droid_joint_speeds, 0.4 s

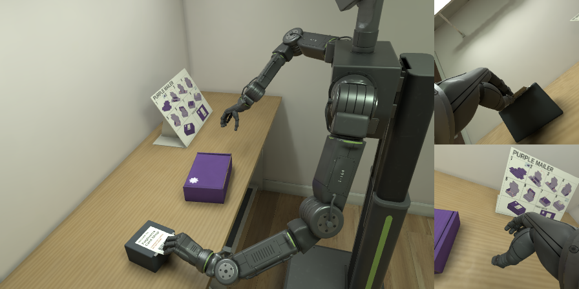R joints 92 50 -125 109 29 -45 121, 539 -191 937, 9 33 -94, 94 -33 -2, 59, tips 13 3 104, 18 75 106, 3 76 105, -10 76 102, -24 78 91. L joints 4 24 24 58 138 -50 -121, 529 459 884, 86 -15 -49, -48 10 -87, 0, tips 12 -34 103, 17 -42 105, 3 -43 105, -11 -41 103, -23 -39 92. Torso joints 812. Base. Camera 143 1010 1629, 31 -79 -53, -95 -32 -7

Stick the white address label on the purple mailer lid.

[0.00, 0.01, 0.00, 0.02, -0.01, -0.01, 0.00, 0.26, 0.000, 0.000, 0.000, 0.000, 0.000, 0.000, 0.000, 0.000, 0.000, 0.000, 0.000, 0.000, 0.000, 0.000, 0.000, -0.24, 0.08, -0.01, 0.47, 0.02, 0.25, 0.25, 1.00, 0.000, 0.000, 0.000, 0.000, 0.000, 0.000, 0.000, 0.000, 0.000, -0.002, -0.001, -0.002, 0.000, 0.000, 0.000, -0.001, 0.000, 0.000, 0.000]
